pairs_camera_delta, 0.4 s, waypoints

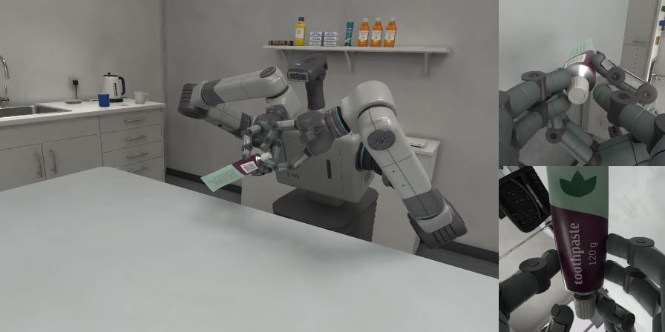R 9 -9 812, -36 68 -64, 58 70 42, 28, tips 0 -23 144, 12 24 146, -12 22 145. L 44 -27 788, -80 37 47, -41 -91 2, 17, tips 0 18 145, 12 -16 146, -12 -16 147. Camera 395, 4 -96 -28

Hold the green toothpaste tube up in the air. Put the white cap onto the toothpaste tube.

R: position x=+1 y=-1 z=+0 rotation rx=-6.7 ry=+2.8 rz=+3.7 grip=-15 thumb thumb_x=+0 thumb_y=+27 thumb_z=-11 index index_x=+0 index_y=-26 index_z=-10 middle middle_x=+0 middle_y=-22 middle_z=-8 | L: position x=+1 y=+1 z=-2 rotation rx=+42.5 ry=-19.6 rz=-24.8 grip=+1 thumb thumb_x=+0 thumb_y=+0 thumb_z=+0 index index_x=+0 index_y=+0 index_z=+0 middle middle_x=+0 middle_y=+0 middle_z=+0
